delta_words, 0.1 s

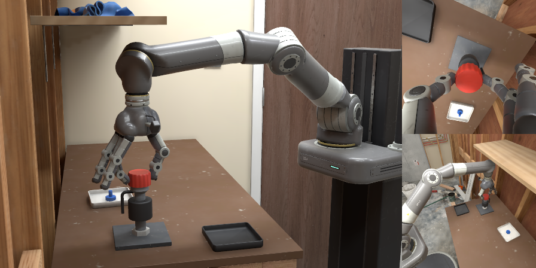R -157 375 1289, 0 100 0, -87 0 -50, 51, tips 0 -38 176, 30 101 174, 0 36 178, -30 101 174. Base. Camera 547, 0 21 98, 100 0 0

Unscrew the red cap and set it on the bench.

R left 1 up 1 ccw 26 close 15t500520494i500500500m500469490r500500500 B500500500
